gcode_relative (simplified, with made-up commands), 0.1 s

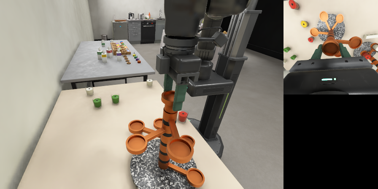R 493 551 304, 0 -1 -100, -3 100 -1, 55. Camera 628 842 502, -16 -84 -51, -98 18 0

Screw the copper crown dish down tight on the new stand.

G91 G1 X-0.3 Y0.6 Z-0.1 A0.0 B0.1 C-11.9 S40.9
